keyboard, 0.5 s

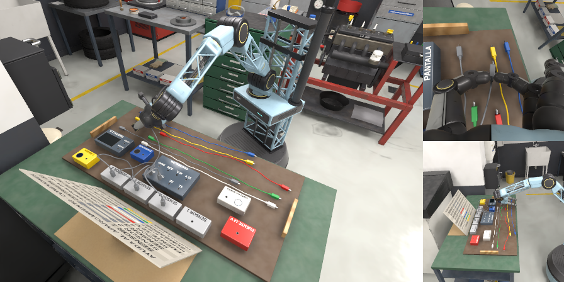R -263 655 814, -48 69 55, 68 -10 72, 6, tips 0 -18 157, 30 110 169, 0 11 159, -30 110 168. Base. Camera 704, 3 68 73, 100 -5 0

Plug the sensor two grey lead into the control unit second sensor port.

> d1 r7 x6 index 0 -9 5 ring 0 -9 6
